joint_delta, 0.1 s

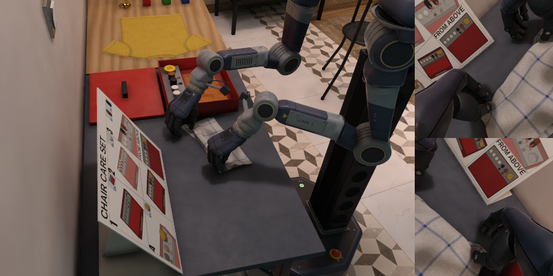R joints 6 11 -21 88 15 -61 -17, 496 -67 797, 2 1 -100, 86 51 3, 39, tips 15 19 125, 21 72 125, 4 72 125, -13 73 122, -28 74 110. L joints -21 -6 -4 105 -17 -66 27, 415 94 800, 0 0 -100, -100 -1 0, 0, tips 15 -38 124, 22 -51 126, 4 -49 126, -13 -47 122, -28 -49 110. Torso joints 616. Base. Camera 631 851 1633, -16 -71 -69, -98 20 3

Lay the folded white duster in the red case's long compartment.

R495510498486501508506496t500503499i500500500m500500500r500500500l500500500 Lt502482492i498512495m500504497r500500500l500500500 B500500500
